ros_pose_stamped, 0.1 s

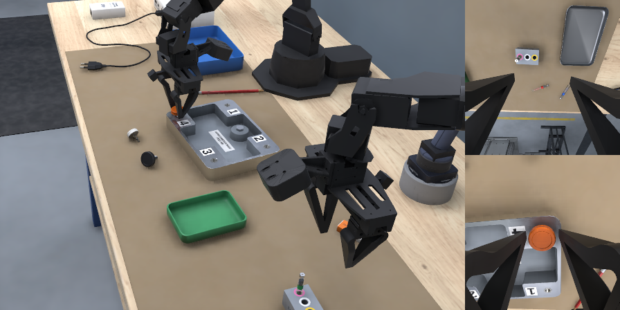R 401 -327 900, -2 0 -100, 11 -99 0, 39. L 354 245 1030, 4 3 -100, -1 100 3, 66. Camera 686 709 1552, -30 -76 -58, -94 33 5
right_pose: {position: {x: 0.4011, y: -0.3272, z: 0.8999}, orientation: {x: -0.998, y: -0.055, z: 0.008, w: 0.002}}
right_gripper: {position: 0.0385}
left_pose: {position: {x: 0.3541, y: 0.2448, z: 1.0305}, orientation: {x: -0.003, y: 1.000, z: 0.017, w: 0.019}}
left_gripper: {position: 0.0660}

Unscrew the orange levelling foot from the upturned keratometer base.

right_pose: {position: {x: 0.4010, y: -0.3270, z: 0.8998}, orientation: {x: -0.992, y: 0.129, z: 0.008, w: 0.000}}
left_pose: {position: {x: 0.3541, y: 0.2447, z: 1.0303}, orientation: {x: -0.003, y: 1.000, z: 0.017, w: 0.019}}
